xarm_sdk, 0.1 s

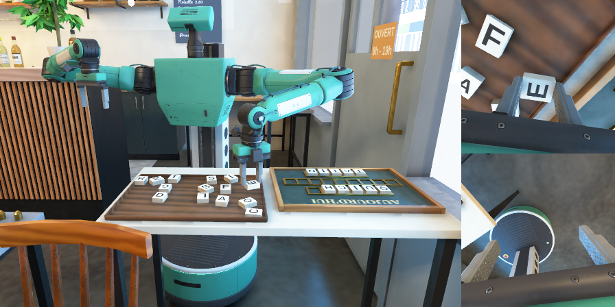R 387 -300 254, 0 0 -100, -18 -98 0, 110. L 516 352 51, 1 0 -100, -60 80 -1, 43. Base. Camera 1423 529 429, -92 -25 -30, -26 97 -1
right.set_servo_cartesian([386.8, -299.6, 254.5, -179.9, 0.0, -10.6])
right.set_gripper_position(850)
left.set_servo_cartesian([516.0, 352.4, 51.3, -179.7, 0.4, -143.0])
left.set_gripper_position(332)
base.move(0.0, 0.0, 0.0)

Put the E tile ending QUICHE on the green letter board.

right.set_servo_cartesian([386.9, -299.6, 254.5, -179.8, 0.0, -10.6])
left.set_servo_cartesian([511.8, 368.6, 64.4, -179.7, 0.4, -137.5])
left.set_gripper_position(263)
base.move(-0.1, 0.0, 0.0)
